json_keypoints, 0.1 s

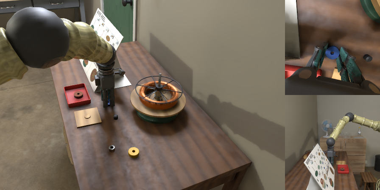R 883 -130 21, 1 1 -100, -50 -87 -1, 38. Camera 360 -819 697, 59 54 -60, 70 -72 4
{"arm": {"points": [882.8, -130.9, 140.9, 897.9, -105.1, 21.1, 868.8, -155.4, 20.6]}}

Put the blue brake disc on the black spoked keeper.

{"arm": {"points": [883.1, -131.0, 149.5, 896.2, -108.8, 29.6, 871.0, -152.3, 29.4]}}
